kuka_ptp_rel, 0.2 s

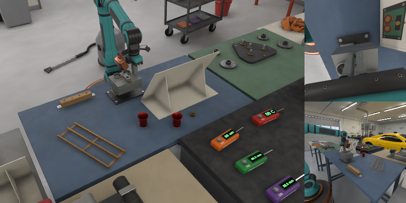R joints -14 -13 112 0 81 77, 511 116 126, 0 0 -100, 89 46 1, 7. Base. Camera 1912 -6 1030, -77 12 -62, 16 99 0

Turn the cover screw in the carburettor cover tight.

PTP_REL {A1 -0.11, A2 -0.02, A3 0.02, A4 -0.12, A5 -0.06, A6 23.14}
GRIP(0.0)
